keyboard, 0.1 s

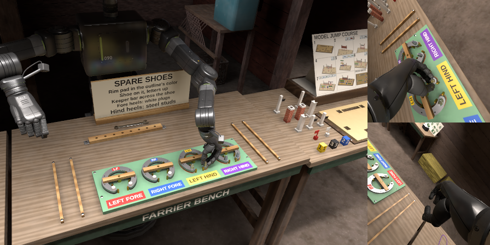R -400 619 744, 1 100 0, 70 0 -72, 10, tips 17 29 106, 17 65 108, 7 43 74, -10 40 66, -22 39 59. L 157 868 931, -33 93 -18, -81 -37 -45, 9, tips 15 -33 125, 24 -61 125, 6 -53 126, -10 -40 66, -21 -39 60. Base. Camera 920, 4 59 81, 100 -7 0

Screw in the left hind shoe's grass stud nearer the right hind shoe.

L> e12 x9 thumb 1 -2 0 index 0 1 -1 middle 0 1 -1 ring 0 0 -1 little 0 0 -2
